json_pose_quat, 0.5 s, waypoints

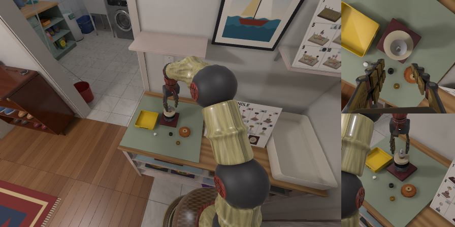R 662 217 1045, -1 0 -100, 40 -92 0, 57. Camera 53 197 1769, 60 2 -80, 4 -100 0
{"arm": {"position": [0.662, 0.217, 1.045], "rotation": [0.001, 0.979, 0.204, -0.005], "gripper": 0.057}}

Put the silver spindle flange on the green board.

{"arm": {"position": [0.697, 0.228, 1.042], "rotation": [0.000, 0.979, 0.204, -0.002]}}
